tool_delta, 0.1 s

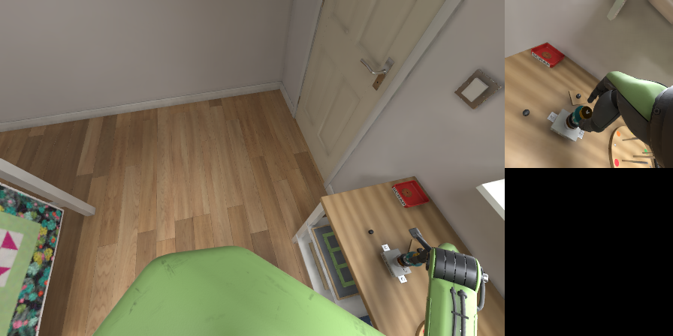R 501 656 84, -1 100 2, 96 0 27, 26, tips 15 18 124, 15 75 126, 7 44 72, -10 40 65. Base. Camera 789, 0 86 51, 100 0 0

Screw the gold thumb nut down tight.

R501509500500498499502t500499500i500501500m500500502r500500501 B500500500
